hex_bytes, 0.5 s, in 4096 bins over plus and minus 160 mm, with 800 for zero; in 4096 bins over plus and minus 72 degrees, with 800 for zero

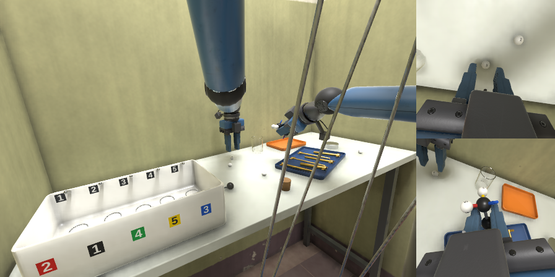R 270 182 733, -28 52 81, 68 -49 55, 19. L 84 263 808, -1 100 3, -90 0 -43, 32. Base. Camera 322, -2 26 97, 100 8 0

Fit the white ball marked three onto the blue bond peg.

800800800800800800FFF7DD8199B47FA8047B3A9E800800800
